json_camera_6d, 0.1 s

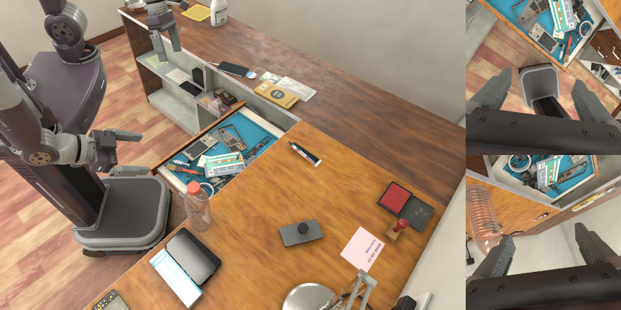R -248 -3 734, 73 6 68, -31 -86 41, 94. L -211 -345 924, 16 80 57, -28 59 -75, 94. Camera 889, 1 -61 -79
{"right": {"position": [-0.248, -0.003, 0.734], "rotation": [-0.612, 0.514, 0.601, -0.313, -0.855, 0.412], "gripper": 0.094}, "left": {"position": [-0.211, -0.345, 0.924], "rotation": [0.946, 0.039, -0.321, -0.280, 0.595, -0.754], "gripper": 0.094}}

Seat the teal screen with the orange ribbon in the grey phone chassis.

{"right": {"position": [-0.248, -0.003, 0.734], "rotation": [-0.612, 0.514, 0.601, -0.313, -0.855, 0.412], "gripper": 0.094}, "left": {"position": [-0.211, -0.345, 0.923], "rotation": [0.946, 0.039, -0.321, -0.280, 0.595, -0.754], "gripper": 0.094}}
